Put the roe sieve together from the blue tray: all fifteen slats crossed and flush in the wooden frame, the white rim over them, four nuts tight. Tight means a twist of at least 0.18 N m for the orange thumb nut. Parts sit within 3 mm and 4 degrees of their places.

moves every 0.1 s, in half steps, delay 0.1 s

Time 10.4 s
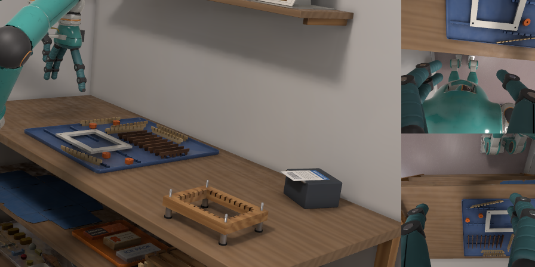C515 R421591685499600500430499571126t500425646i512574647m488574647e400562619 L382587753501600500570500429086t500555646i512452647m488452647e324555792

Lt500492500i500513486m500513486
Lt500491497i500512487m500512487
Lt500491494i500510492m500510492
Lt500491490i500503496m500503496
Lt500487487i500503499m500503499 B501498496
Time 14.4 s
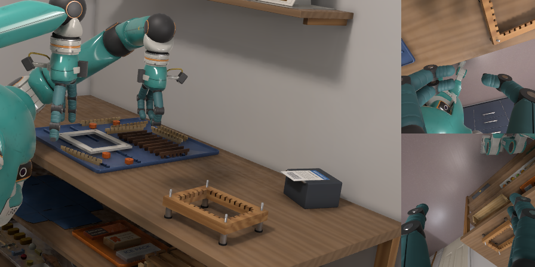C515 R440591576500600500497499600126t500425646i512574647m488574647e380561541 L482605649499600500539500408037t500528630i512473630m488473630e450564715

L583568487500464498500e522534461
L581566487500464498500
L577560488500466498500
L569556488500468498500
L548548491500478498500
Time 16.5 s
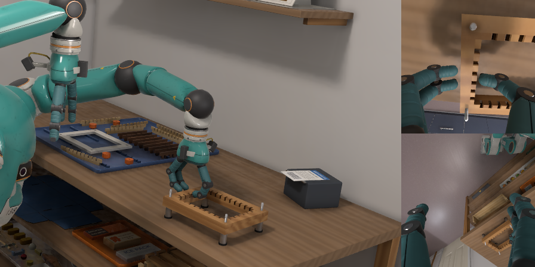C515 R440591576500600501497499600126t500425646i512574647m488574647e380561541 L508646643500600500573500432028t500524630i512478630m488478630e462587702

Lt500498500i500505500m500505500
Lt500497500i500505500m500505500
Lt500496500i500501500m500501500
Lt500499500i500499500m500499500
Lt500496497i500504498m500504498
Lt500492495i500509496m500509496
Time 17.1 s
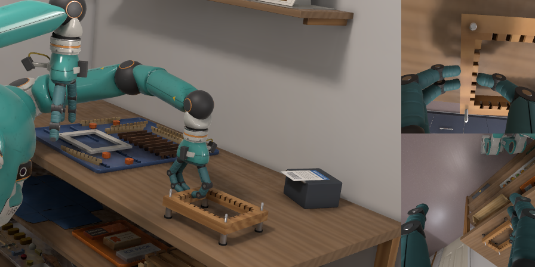C515 R440591576500600501497499600126t500425646i512574647m488574647e380561541 L508646643500600500573500432021t500520630i512482631m488482631e462587702

L500500502t500489493i500512494m500512494
L499498510
L497494520t500488494i500511495m500511495
L494494542500502500500
L492496563
L488498573500502500500
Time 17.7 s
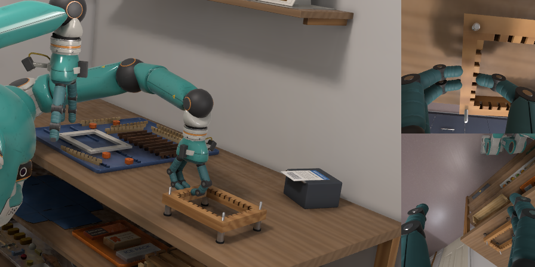C515 R440591576500600501497499600126t500425646i512574647m488574647e380561541 L508645648500600500572500431018t500520629i512485630m488484630e462586707

L488498575e490482575
L488498575e488484571
L488496575500502502500e486488569
L488498575
L488498577500502500500
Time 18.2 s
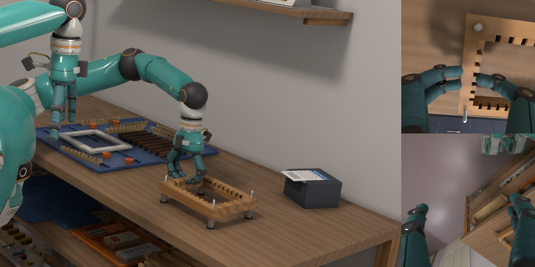C515 R440591576500600501497499600126t500425646i512574647m488574647e380561541 L505645668500600500571500429018t500520630i512485630m488484631e459582728

L488498575500502500500
L488498575
L488498577502502502500
L488498575
L488498575500502500500
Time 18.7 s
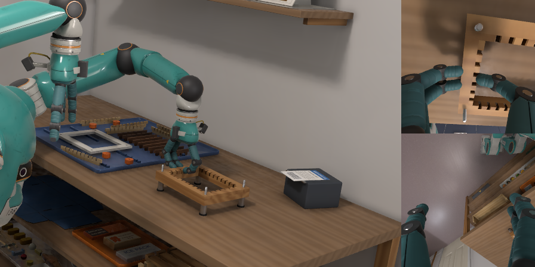C515 R440591576500600501497499600126t500425646i512574647m488574647e380562541 L501645689500600500569500428018t500520630i512485630m488484631e453582746

L488498577e465498556
L488498575
L488496573500500500500
L490498571500502502500
L490498567
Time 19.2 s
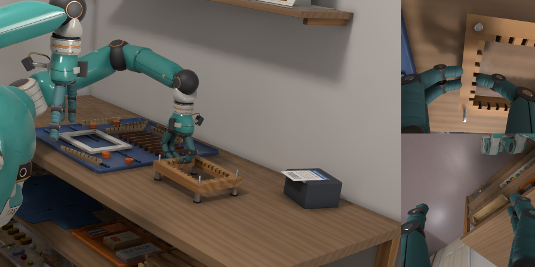C515 R440591576500600501497499600126t500425646i512574647m488574647e380562541 L498645709500600500568500426018t500520630i512485630m488484631e444583761

L493502548502500500500
L496504528
L499502512
hold
hold
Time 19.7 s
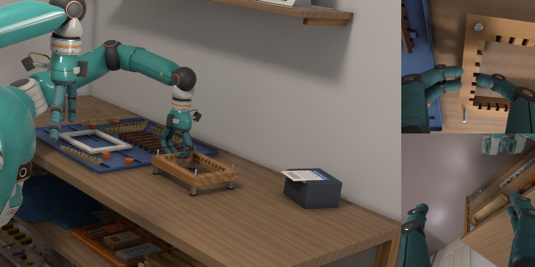C515 R440591576500600501497499600126t500425646i512574647m488574647e380562541 L497646720500600500567500425018t500520630i512485630m488484631e439584768

hold
L500502500500500500500t500493497i500505498m500506497
Lt500500501i500501500m500501500
Lt500502500i500499500m500499500
Lt500503500i500497500m500497500
L500500500t500503499i500496500m500496500
L500500500t500505500i500492500m500493500
Lt500503500i500494500m500495500
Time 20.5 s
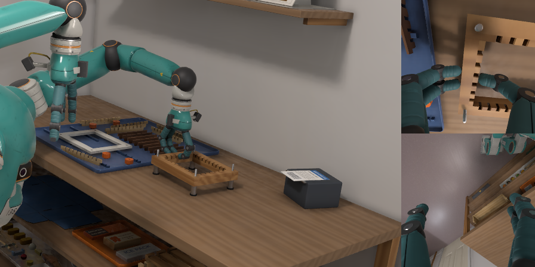C515 R440591576500600501497499600126t500425646i512574647m488574647e380562541 L497646721500600500567500425026t500524630i512481631m488480631e439584768

Lt500501500
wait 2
Lt500499500
hold
L500496500
L500492500
L500480500
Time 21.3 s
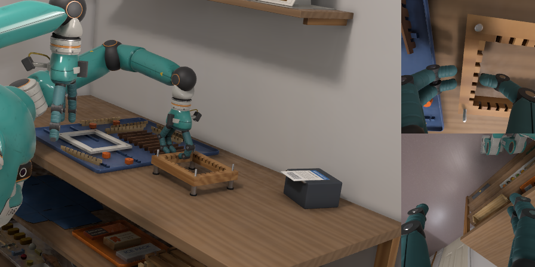C515 R440591576500600501497499600126t500425646i512574647m488574647e380562541 L497645721500600500567500425032t500525630i512476631m488476631e439584768

L500464500e496486496
L498452502e492480496
L496446504e490478497
L487456521t500492500i500509500m500509500
L471480546t500499499i500501499m500502499
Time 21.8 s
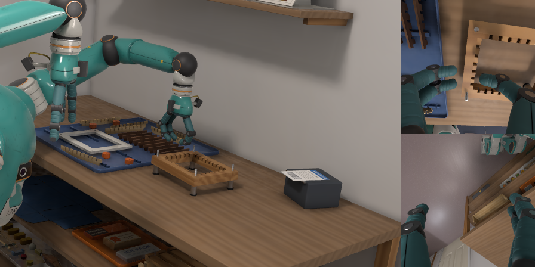C515 R440591576500600501497499600126t500425646i512574647m488574647e380561541 L496634721500600500567500425031t500525630i512477631m488476631e438580767

L456498567t500495498i500504498m500504498
L446506579t500496500i500505500m500505500
L445506585t500492501i500504501m500504501
L443508587t500498501i500504501m500504501
L443508585t500497500i500504500m500504500
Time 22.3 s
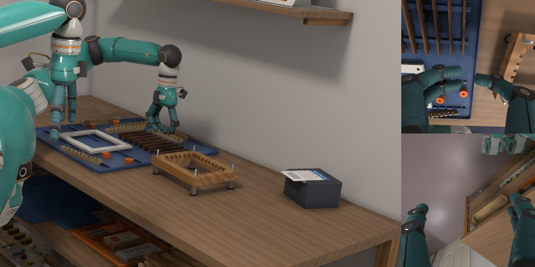C515 R440591576500600501497499600126t500425646i512574647m488574647e380562541 L483634742500600500567500425015t500516630i512484631m488484631e423584780

L443508585t500501499i500502499m500502499
L443508587500498502500t500495496i500505497m500505497
L443508587t500500499i500501500m500501500
L445508585t500496498i500504499m500504499
L443508585t500500502i500499501m500499501
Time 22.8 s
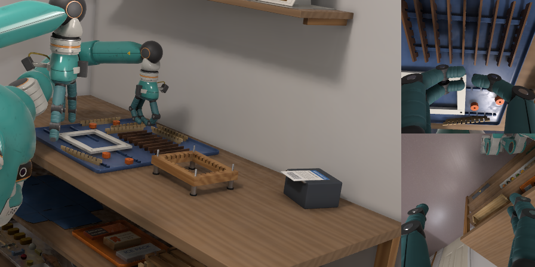C515 R440591576500600501497499600126t500425646i512574647m488574647e380562541 L467636765500600500567500426009t500514627i512488629m488488630e401592791

L443508585t500497500i500502499m500502499
L443508585t500501502i500499501m500499501
L443508585i500499501m500499501
L443506587
L443508587
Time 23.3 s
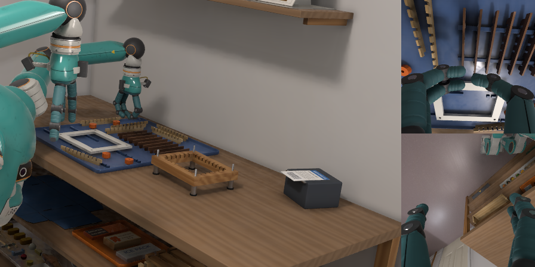C515 R440591576500600501497499600126t500425646i512574647m488574647e380562541 L452638789500600500567500426008t500513629i512488630m488488630e382600794

L443508585500498500500e445494491
L443508585e451486489
L443506587e457490488
L447506583e465486488
L448506577e475488491
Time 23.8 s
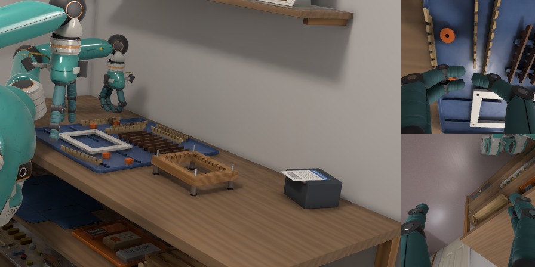C515 R440591576500600501497499600126t500425646i512574647m488574647e380562541 L436641813500600499568499427008t500514629i512488630m488488630e367599792

L458512563e484496495
L472520542e492502498
L485518523
L496508508
hold
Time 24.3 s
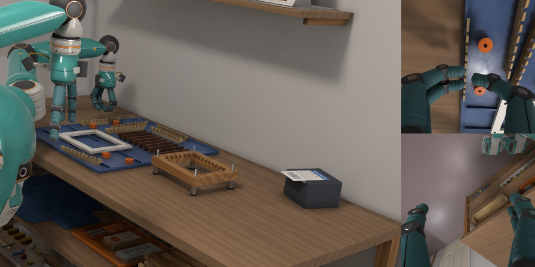C515 R440591576500600501497499600126t500425646i512574647m488574647e380562541 L428644825500600499568500427008t500514629i512488630m488488630e363598790

hold
L500512502
L498526504
L498532506
L498532504500502500500
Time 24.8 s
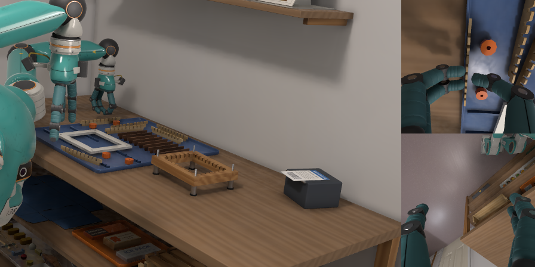C515 R440591576500600501497499600126t500425646i512574647m488574647e380561541 L428648826500600500568500427008t500514629i512488630m488488630e363598790

L500528502
L500522500
L500512500
L500504500
hold
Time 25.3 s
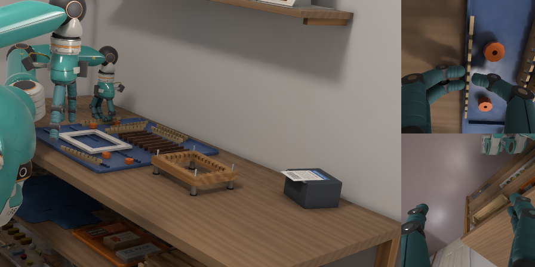C515 R440591576500600501497499600126t500425646i512574647m488574647e380561541 L428654826500600500567500426008t500514629i512488630m488488630e362599790

Lt500496500i500504500m500504500
Lt500495500m500505500
Lt500495500i500505500m500505500
Lt500496500i500505500m500505500
Lt500498498i500502499m500503498
Lt500491493i500507495m500508495
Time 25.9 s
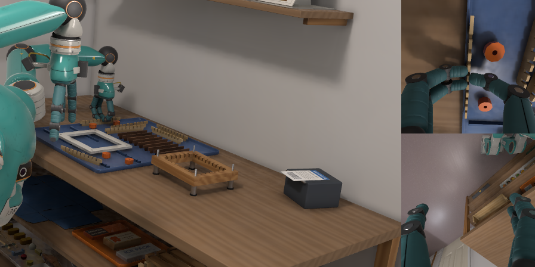C515 R440591576500600501497499600126t500425646i512574647m488574647e380561541 L428654826500600500567500426000t500510630i512492631m488492631e362599790

Lt500484487i500513491m500513491
Lt500483486i500514490m500514490
Lt500483487i500514491m500515490
Li500515491
hold
Lt500483487
hold
L500496500
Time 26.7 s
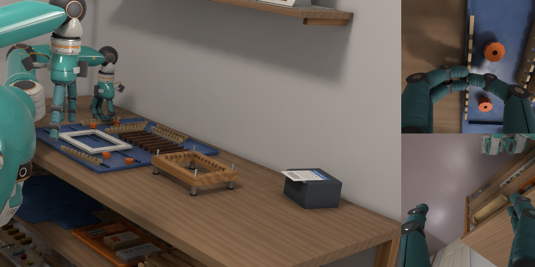C515 R440591576500600501497499600126t500425646i512574647m488574647e380561541 L428654826500600500567500426000t500508629i512493630m488493630e362599790

L500480500
L502462500e504502502
L506452492500498500500e504502502
L513452479500494500500
L526468456500486500500
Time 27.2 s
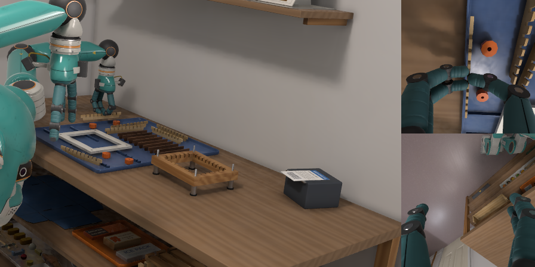C515 R440591576500600501497499600126t500425646i512574647m488574647e380561541 L428646825500600500568500427000t500508629i512493630m488493630e363599791

L540482432500476500500
L549488417500470500500e520498505
L551490413500470500500e526498506
L553488411500470500500e530494506
L553488411498470500500e541494508
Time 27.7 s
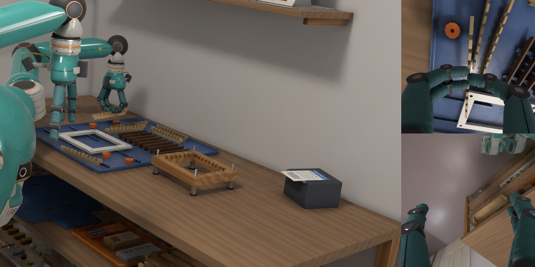C515 R440591576500600501497499600126t500425646i512574647m488574647e380561541 L439641807500600500582500443000t500508629i512493630m488493630e367597791

L551488411498470500500
L551488411500470500500
L551490411500468500500
L553488411498468500500
L553488411498470500500
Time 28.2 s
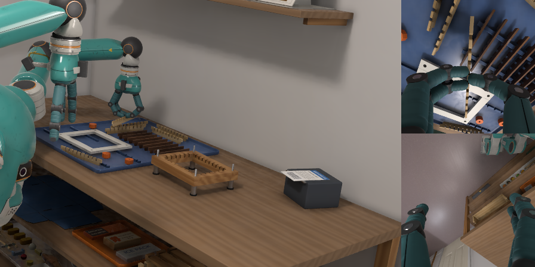C515 R440591576500600500497500600126t500425646i512574647m488574647e380561541 L453637783500600501595500468000t500508629i512493630m488493630e381595793

L553488411500470500500
L553488411500468498500
L551490411498468498500
L551490411498468500500
L553490411500466500500e588490471
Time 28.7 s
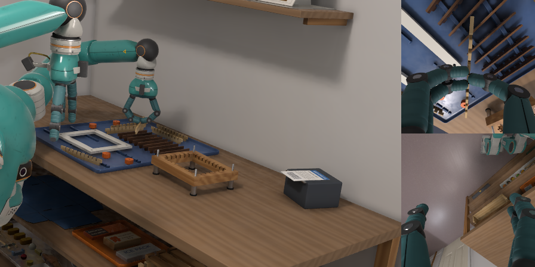C515 R440591576500600500497500600126t500425646i512574647m488574647e380561541 L467634758500600500600500497000t500508629i512493630m488493630e403593791

L553492411500466500500e584486465
L551492411500470498500
L553496411500472498500
L553498411498472500500
L553498411498472500500
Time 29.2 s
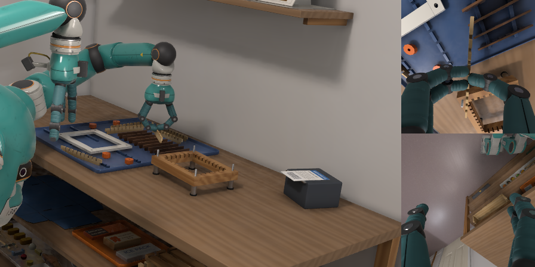C515 R440591576500600500497500600126t500425646i512574647m488574647e380561541 L482632733500600501596500526000t500508629i512493630m488493630e427590781

L553498411500472500500
L551500411500470498500
L551502411500470498500e560490428
L544502423500472498500e548488433
L536504436500474498500
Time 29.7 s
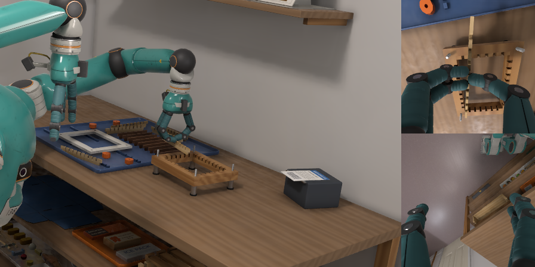C515 R440591576500600500497500600126t500425646i512574647m488574647e380561541 L496632709500600500585500552000t500508629i512493630m488493630e447589762

L526516456500484500500
L515528477
L506520492
L500506498498500498500
hold
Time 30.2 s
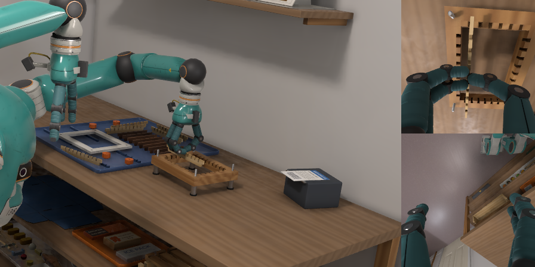C515 R440591576500600500497500600126t500425646i512574647m488574647e380562541 L502636698499600500578500562000t500508629i512493630m488493630e453590753

hold
L500516500506502502500
L500530498510502503500
L500530498
L500520500502500502500
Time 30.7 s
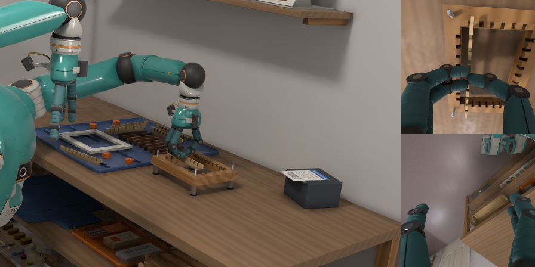C515 R440591576500600501497499600126t500425646i512574647m488574647e380562541 L502639698499600504579499562000t500508629i512493630m488493630e454591752

L498514502
L500510500i500515489m500515491
L502506498
L504504496
L502508498498500498500
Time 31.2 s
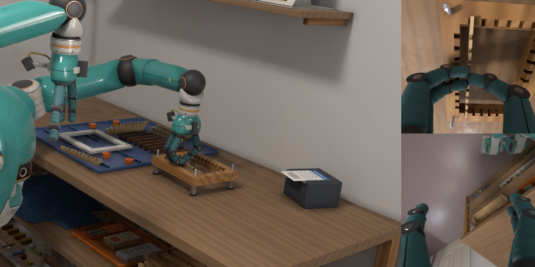C515 R440591576500600501497499600126t500425646i512574647m488574647e380562541 L502643698498600504579499561000t500508629i512493630m488493630e455592752

L500512500494500494500
hold
L500506500
hold
hold
Lt500491494i500508495m500508496
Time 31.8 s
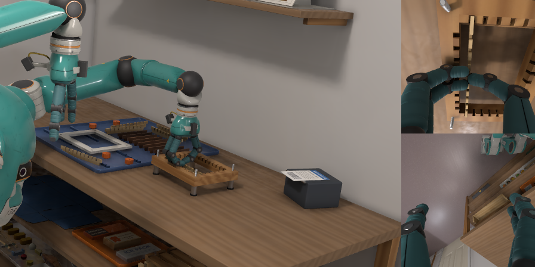C515 R440591576500600501497499600126t500425646i512574647m488574647e380562541 L502644698501600502579499562000t500509629i512493630m488493630e454593754

Lt500501500i500501500m500501500
Lt500502500i500499500m500499500
Lt500503500i500497500m500497500
Lt500504500i500495500m500495500
hold
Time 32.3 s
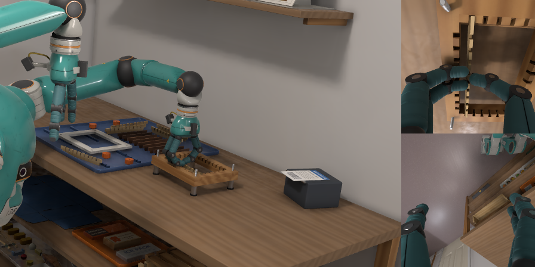C515 R440591576500600501497499600126t500425646i512574647m488574647e380562541 L502644698501600502579499562001t500511629i512492629m488493629e454593754

Lt500502500i500496501m500495502
Li500496501m500495502
hold
Li500496502m500495503
L498502498
Lm500495503
L498490498
L498470498
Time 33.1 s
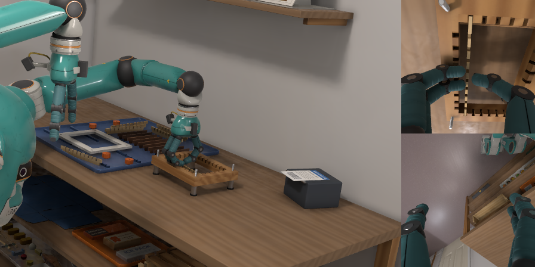C515 R440591576500600501497499600126t500425646i512574647m488574647e380562541 L502644698500600502579499562008t500514629i512488630m488489630e454593754

L500454502i500500501m500498501
L498446508i500501500m500501499
L496456530m500502499
L494480562498500502500
L489500589496498502500e461500558
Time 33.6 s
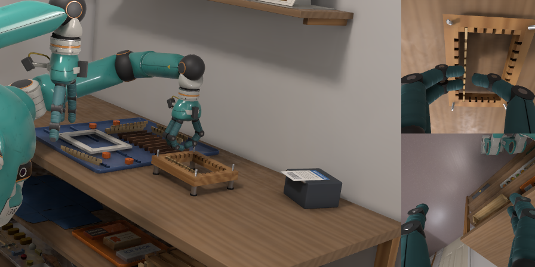C515 R440591576500600501497499600126t500425646i512574647m488574647e380562541 L501633702500600502579499562010t500514629i512487631m488486631e452589754

L488508601498498502500
L488506603498498502500
L488508603498498504500
L486508605498498504500
L486510605498498502500
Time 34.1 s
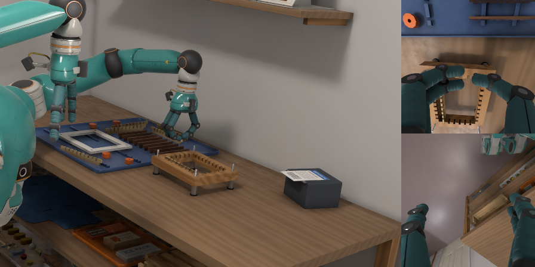C515 R440591576500600501497499600126t500425646i512574647m488574647e380562541 L498635730498600499578503563010t500514629i512487631m488487631e440591770

L488510605498498502500
L488510605498498504500
L488508605
L488510603498498502500e463504524
L486510605498498502500e467500520
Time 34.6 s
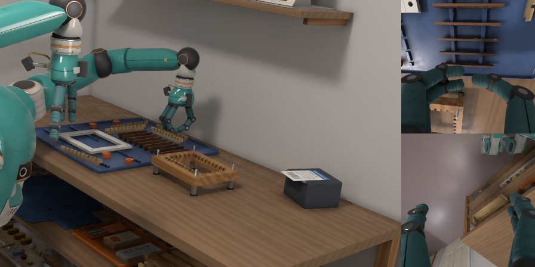C515 R440591576500600501497499600126t500425646i512574647m488574647e380562541 L495637759495600496577506564010t500514629i512487631m488487631e428594781

L486510603498498502500
L486510605498498502500
L488510603498498502500
L488508603500498502500
L488508603500498502500
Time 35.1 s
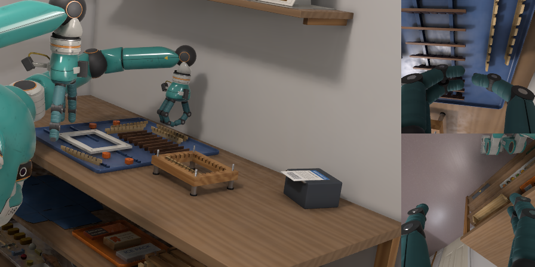C515 R440591576500600501497499600126t500425646i512574647m488574647e380561541 L491640787493600493575510565010t500514629i512487631m488487631e422595785

L488510601498498502500
L487510595500498502500
L490512575500498502500
L495518550
L500518526
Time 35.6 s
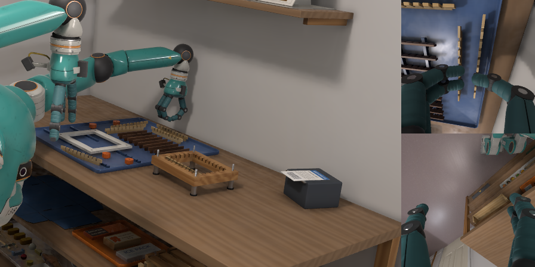C515 R440591576500600501497499600126t500425646i512574647m488574647e380561541 L488643811491599491574513567010t500514629i512487631m488487631e427598783

hold
L500502500
hold
hold
L504512502
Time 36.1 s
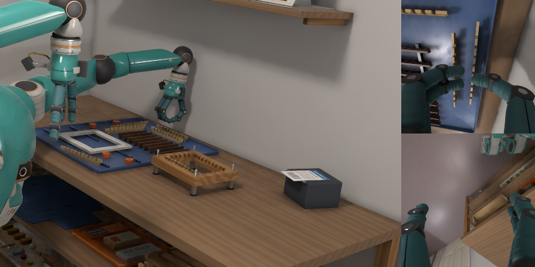C515 R440591576500600501497499600126t500425646i512574647m488574647e380561541 L488645813491599492574512567010t500514629i512487631m488487631e429599782

L506524504
L506530504
L504530504
L502526502
L500522500
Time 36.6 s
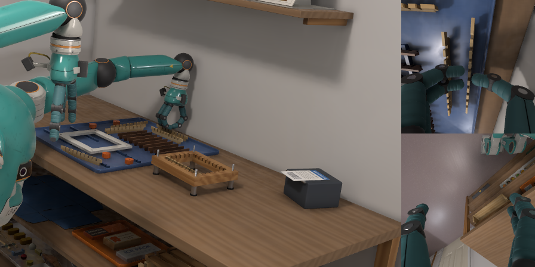C515 R440591576500600501497499600126t500425646i512574647m488574647e380561541 L489651814491599492574512567010t500514629i512487631m488487631e430602782

L500512500
hold
hold
Lt500496500i500505500m500505500
hold
Lt500496500i500505500m500505500
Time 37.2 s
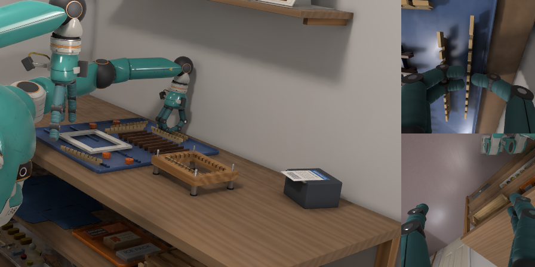C515 R440591576500600501497499600126t500425646i512574647m488574647e380561541 L489654814491599492574512567006t500512629i512489631m488489631e429603783

Lt500496501i500505500m500505500
Lt500498498i500503498m500503498
Lt500491493i500508494m500508494
Lt500485487i500513490m500513490
Lt500484487i500514491m500514491
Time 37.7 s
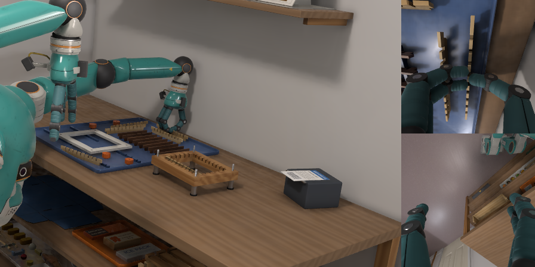C515 R440591576500600501497499600126t500425646i512574647m488574647e380561541 L489654814491599492574512567000t500509628i512493630m488493630e429603783

Lt500483487i500514491m500514491
hold
Li500515491m500515491
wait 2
L500480500
L500460498
L501450490
L503452480
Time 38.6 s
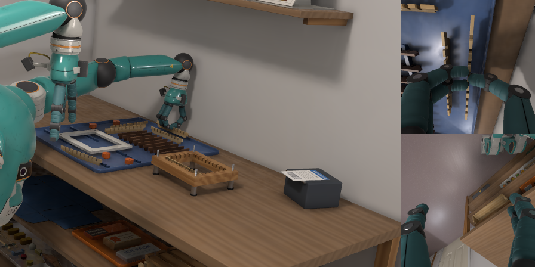C515 R440591576500600501497499600126t500425646i512574647m488574647e380561541 L489649814492599491574512567000t500509629i512493630m488493630e430601782

L507464452502500500500
L512476425502502500500e469480512
L513482409502502498500e473482512
L514482401e482484505
L514482401500502498500e494490500
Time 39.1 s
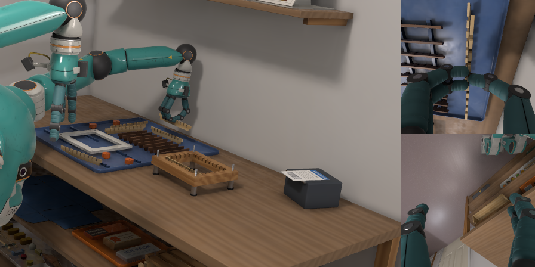C515 R440591576500600501497499600126t500425646i512574647m488574647e380561541 L491640799492600494574510566000t500509629i512493630m488493630e425596784

L514482401500502498500
L514482401500502498500
L514482401502502498500
L514484401
L514486401500502498500
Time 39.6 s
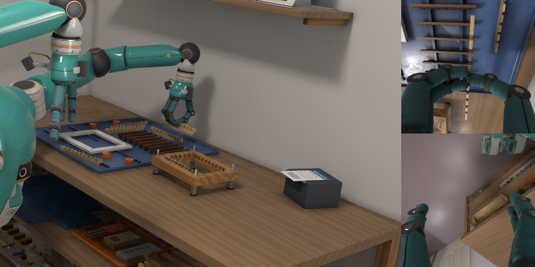C515 R440591576500600500497499600126t500425646i512574647m488574647e380562541 L495635772494600496576507565000t500509629i512493630m488493630e426594782

L514488401500502498500
L514490399500502498500e532486472
L514492399502502498500
L514494399
L514498399500502498500
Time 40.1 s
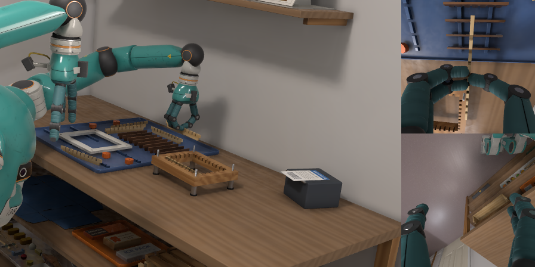C515 R440591576500600500497500600126t500425646i512574647m488574647e380562541 L499632744496600498577504564000t500509629i512493630m488493630e435591775

L514500399500502496500
L514500399
L514500399502502498500
L514500403502502498500e541486442
L513502411
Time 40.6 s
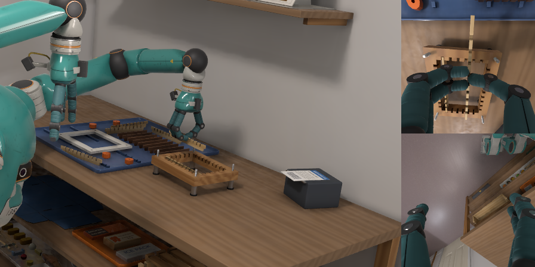C515 R440591576500600500497500600126t500425646i512574647m488574647e380562541 L503632716498600499578502563000t500509629i512493630m488493630e447590763

L508512433500500498500
L505524456500502498500
L503534480
L502536496
L500524500
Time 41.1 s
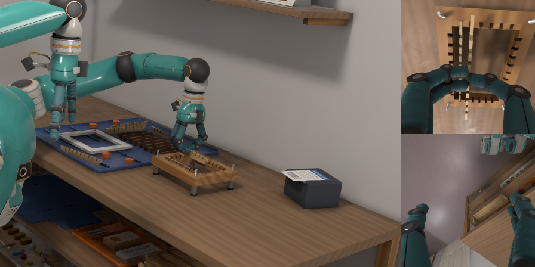C515 R440591576500600501497499600126t500425646i512574647m488574647e380561541 L505636700500600500579500562000t500509629i512493630m488493630e453590753

hold
hold
hold
L500504502504500502500
L498510502508500504500
